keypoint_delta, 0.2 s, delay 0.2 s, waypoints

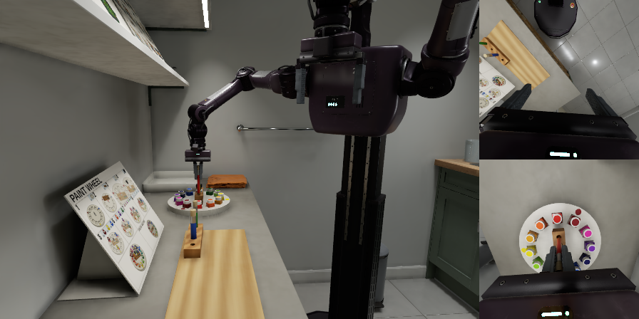R -182 318 1282, 0 100 -1, -100 0 -10, 10. L 182 -16 625, 0 100 0, 78 0 -63, 110. Base. Camera 470, 0 18 98, 100 -1 0

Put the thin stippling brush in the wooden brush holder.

R501501496489500500510500502 L500500500500500501500499501 B500500500
